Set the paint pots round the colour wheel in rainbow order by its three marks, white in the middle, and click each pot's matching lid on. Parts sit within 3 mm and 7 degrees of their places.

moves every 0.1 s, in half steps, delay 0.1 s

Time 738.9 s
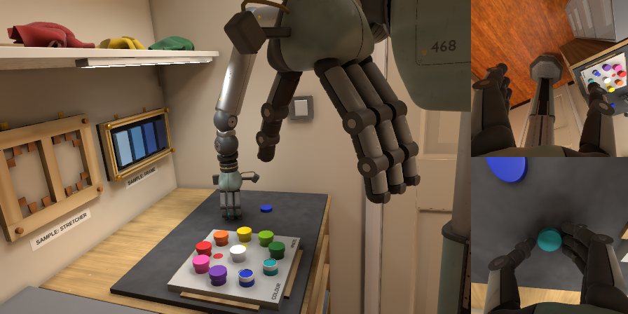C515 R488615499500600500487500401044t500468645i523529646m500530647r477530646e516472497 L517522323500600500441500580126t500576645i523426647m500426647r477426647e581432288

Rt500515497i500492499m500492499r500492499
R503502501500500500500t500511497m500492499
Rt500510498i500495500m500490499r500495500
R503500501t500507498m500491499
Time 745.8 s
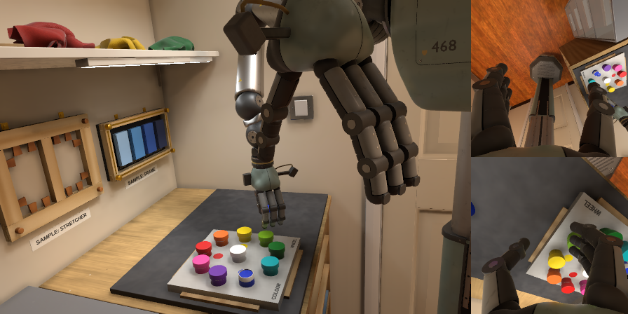C515 R513602463500600500525500403066t500457645i523541646m500542646r477541646e518461496 L517522323500600500440500580126t500576645i523426647m500426647r477426647e581432288

R509510604
R509510604e511484503
R510508602
R511508599
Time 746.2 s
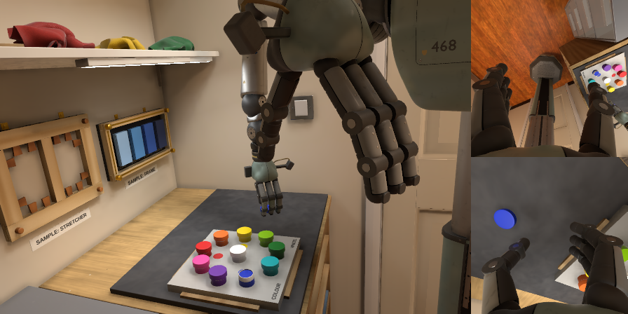C515 R514604486500600500525500403066t500457645i523541646m500542646r477541646e520456496 L517522323500600500441500580126t500576645i523426647m500426647r477426647e581432288

R509512593
R508514578
R506514553
R506514528
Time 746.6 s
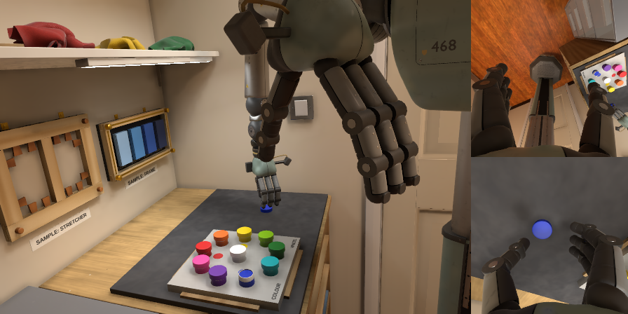C515 R515607503500600500525500403066t500457645i523541646m500542646r477541646e520459497 L517522323500600500441500580126t500576645i523426647m500426647r477426647e581432288

R503508510
hold
R504498498
hold
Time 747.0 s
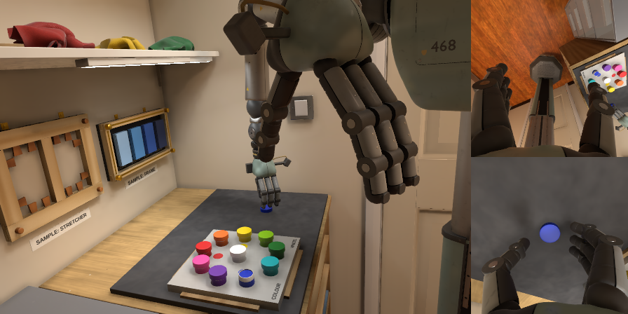C515 R515609505500600500525500403066t500457645i523541646m500542646r477541646e520460497 L517522323500600500441500580126t500576645i523426647m500426647r477426647e581432288

hold
hold
R502512499t500504500i500496500m500496500r500496500
R502526499t500507500i500493500m500493500r500493500
R502528499t500510500i500490500m500490500r500490500
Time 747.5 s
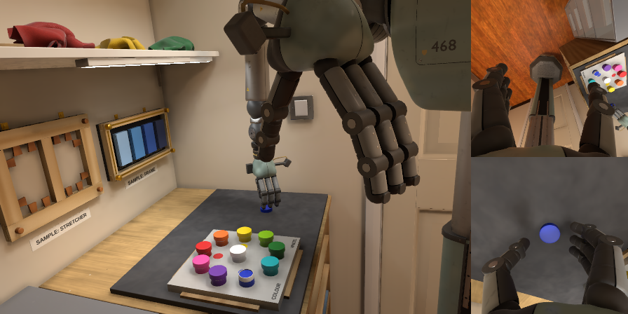C515 R516611504500600500525500403063t500458645i523539646m500540646r477540646e519463497 L517522323500600500441500580126t500576645i523426647m500426647r477426647e581432288

R504524500t500512500i500489500m500489500r500489500
R503516501t500501500i500500501m500500501r500500501
R504510498t500505499i500498500m500498500r500498500
Rt500501500i500499500m500499500r500499500
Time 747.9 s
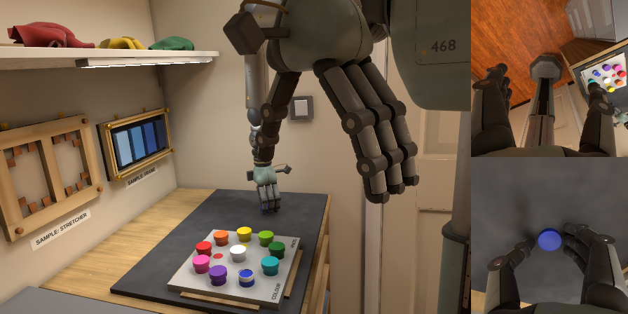C515 R516615505500600500525500403047t500467645i523531647m500532647r477531647e519467498 L517522323500600500441500580126t500576645i523426647m500426647r477426647e581432288

R504504498t500505500i500495500m500495500r500495500
hold
Ri500495500m500495500r500495500
Rt500502500i500499500m500499500r500499500
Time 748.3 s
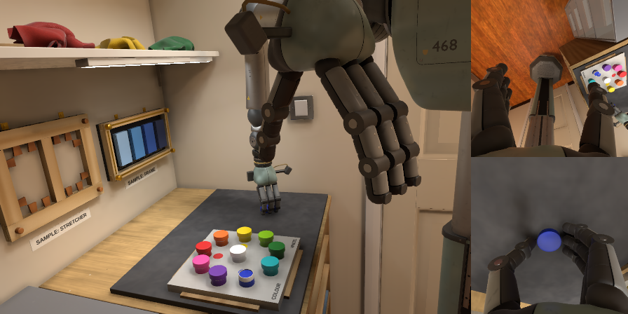C515 R516615505500600500525500403041t500469645i523528646m500528646r477528646e519467498 L517522323500600500440500580126t500576645i523426647m500426647r477426647e581432288

R502502499t500507499i500497500m500497500r500497500
R502496499t500512497i500495499m500495499r500495499
R501488497t500514497i500494499m500494499r500494499
R500474488i500494499m500491498r500494499
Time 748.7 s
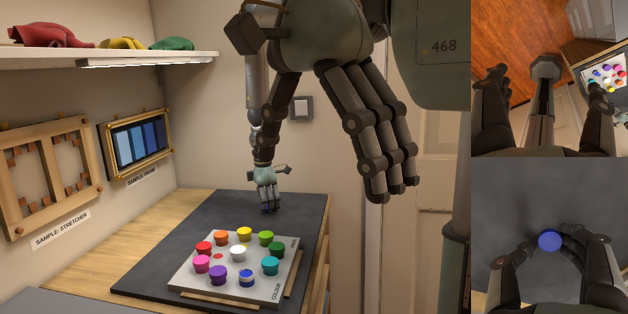C515 R515615504500600500525500403036t500474644i523523646m500529647r477523646e519466498 L517522323500600500441500580126t500576645i523426647m500426647r477426647e581432288

R499462473t500508498
R493460445t500502500i500500501m500492499r500500501
R486466419t500500501i500503501m500494499r500503501
R483474407
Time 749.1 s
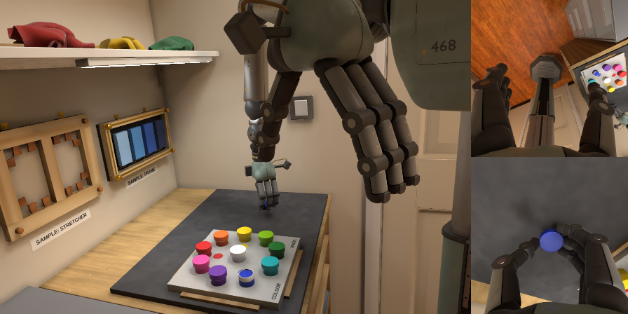C515 R513607493499600500525500403037t500474645i523521646m500529647r477522646e520459497 L517522323500600500441500580126t500576645i523426647m500426647r477426647e581432288

R481480401500498500500t500501500
R481482401t500501499
R482484400499498498500i500501500
R483484402t500501499m500496499r500501500
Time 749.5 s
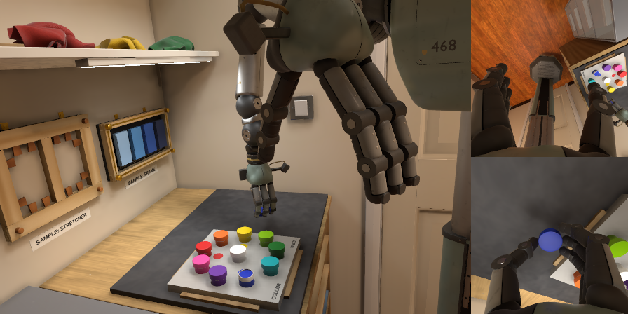C515 R509603471500600500526500404038t500472645i523523646m500528647r477523646e519460496 L517522323500600500441500580126t500576645i523426647m500426647r477426647e581432288

R482484400500498500500t500501500i500501500
R481484399m500495499
R483486398500498500500t500503500
R481486399500496500500i500499500r500499500
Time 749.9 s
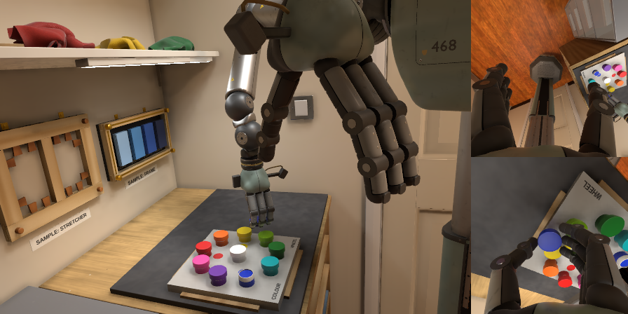C515 R504600449500600500527500404038t500472645i523524646m500527647r477524646e516471496 L517522323500600500441500580126t500576645i523426647m500426647r477426647e581432288

R482484400t500504499
R482484400
R482484400500498500500t500503499m500496500
R482486400i500501500m500497500r500501500
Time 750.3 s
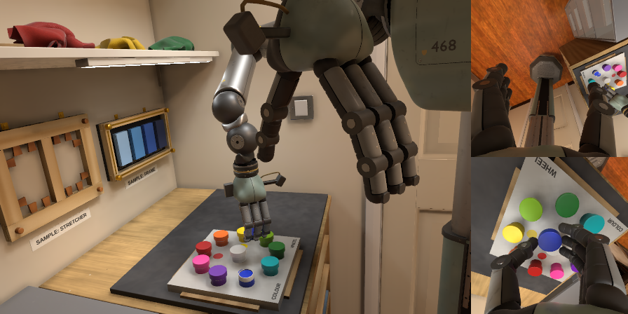C515 R499597426500600499529499404037t500472645i523523646m500528647r477523646e511491491 L517522323500600500441500580126t500576645i523426647m500426647r477426647e581432288

R482488400503498501500t500501500e459598429
R484494411503498501500e456568424
R488498424e462544430
R494508451e474524453
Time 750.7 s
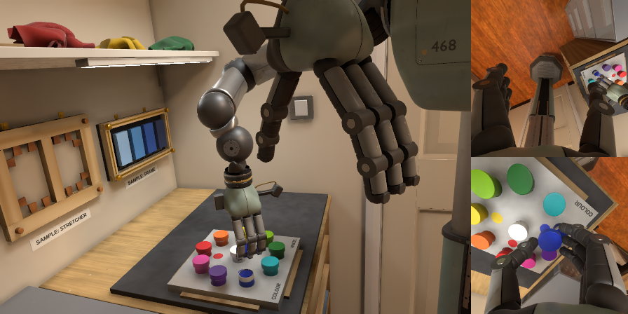C515 R495596406500600500530500405038t500472645i523524646m500528647r477524646e502507476 L516522323500600500441500580126t500576645i523426647m500426647r477426647e581432288

R499514478e486510474
hold
R504500500
hold
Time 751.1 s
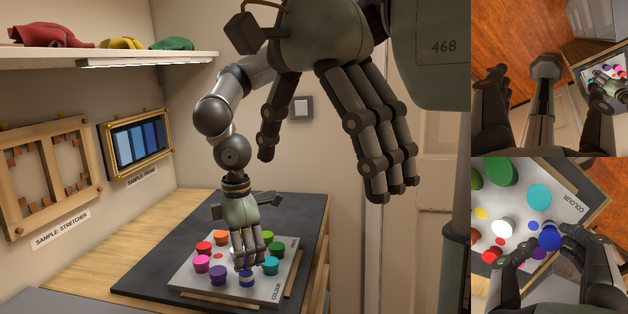C515 R495598403500600500530500405038t500472645i523524646m500528647r477524646e500508473 L517522323500600500441500580126t500576645i523426647m500426647r477426647e581432288

hold
hold
R504516503489498497500
R503530510477498495500
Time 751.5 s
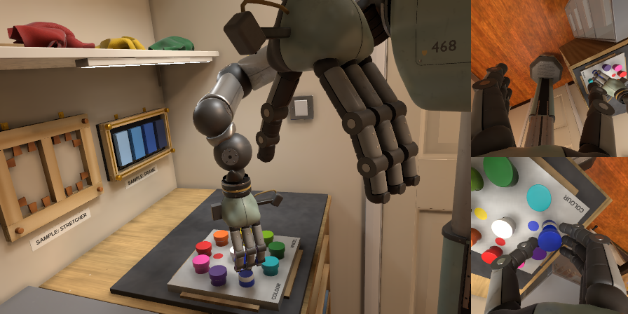C515 R495599403501600497531497405038t500472645i523524646m500528647r477524646e501508475 L517522323500600500441500580126t500576645i523426647m500426647r477426647e581432288

R502528512474500494500
R501518506479500495500
R503510496487500498500
R505504488497500499500
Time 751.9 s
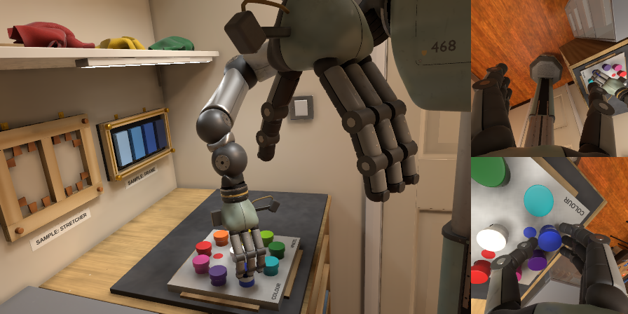C515 R495604404505598482530482406038t500472645i523524646m500528647r477524646e506503483 L517522324500600500441500580126t500576645i523426647m500426647r477426647e581432288

R505504488508500502500
R503504494519500506500
R504506498524500507500
R502506499523500508500m500497499
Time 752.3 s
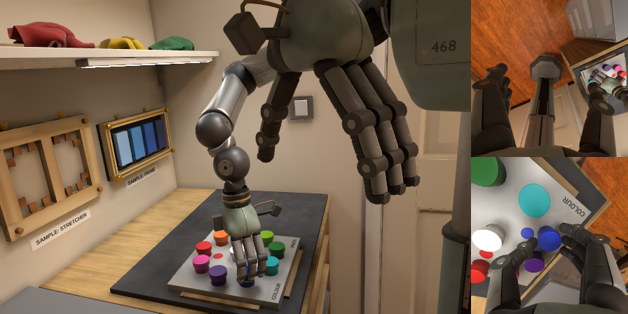C515 R495606403502600494531493405038t500471645i523524646m500527647r477524646e503509476 L517522323500600500440500580126t500576645i523426647m500426647r477426647e581432288

R503502501515500506500e485514467
R503500501
Rt500503499
hold
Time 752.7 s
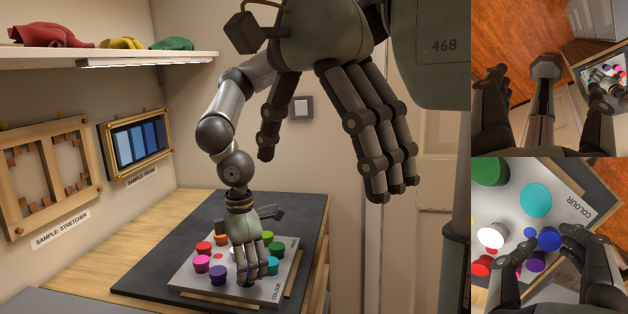C515 R495606403500600500531500405038t500471645i523524646m500527647r477524646e501511472 L517522323500600500441500580126t500576645i523426647m500426647r477426647e581432288

Rt500502499
Rt500501500m500499500
R502496499t500499500m500499500
Rt500499500i500501500m500501500r500501500
Rt500498500i500502500r500502500
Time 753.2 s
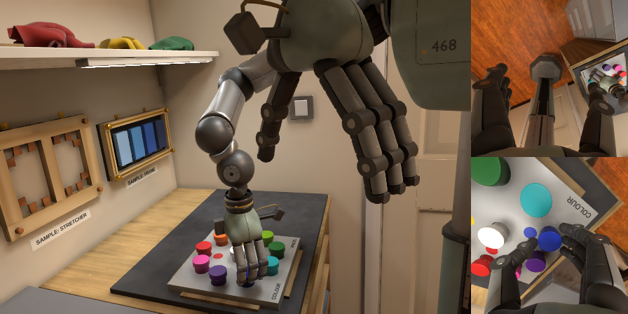C515 R495606403500600500531500405039t500471645i523524646m500528647r477524646e501511472 L517522323500600500441500580126t500576645i523426647m500426647r477426647e581432288

Rt500498500m500502500
R504496500t500496500i500504500m500503500r500504500
R504492500i500505500m500503500r500505500
R502486499i500505500e493488499
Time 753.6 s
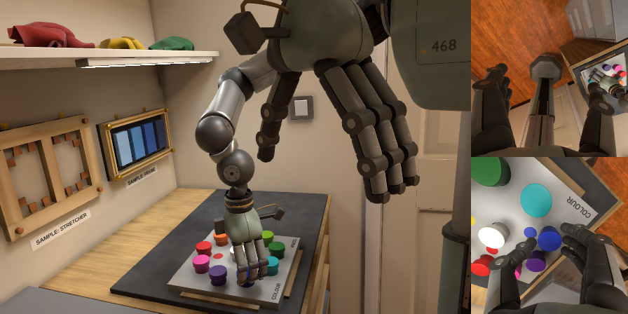C515 R495606403500600500531500405045t500468645i523528647m500531647r477528647e501511472 L517522323500600500441500580126t500576645i523426647m500426647r477426647e581432288

R502476499t500499500r500503500e488478500
R503468501e488474500
R503478501
R504492500
